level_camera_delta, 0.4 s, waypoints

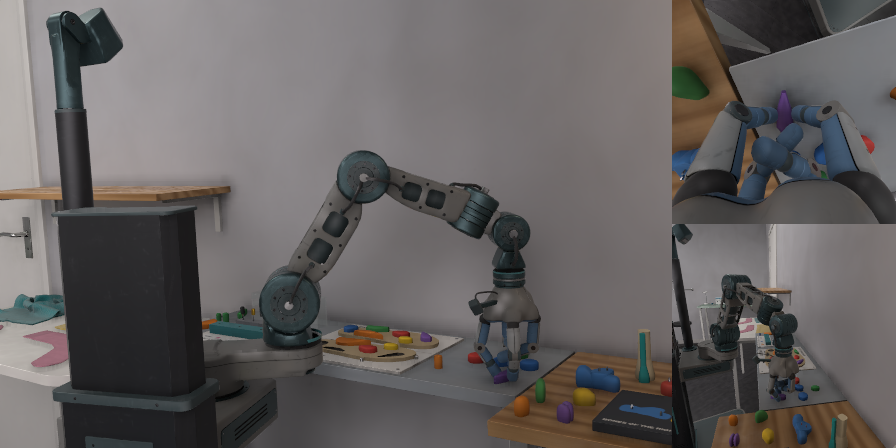R 311 444 1402, 0 100 0, 11 0 99, 0, tips 0 -24 158, 26 0 159, 0 -23 98, 16 0 129. Base. Camera 464, -1 11 99, 100 5 0

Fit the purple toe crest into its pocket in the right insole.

R495483504500502500500t500500499i498500499m500500501r501500499 B500500500
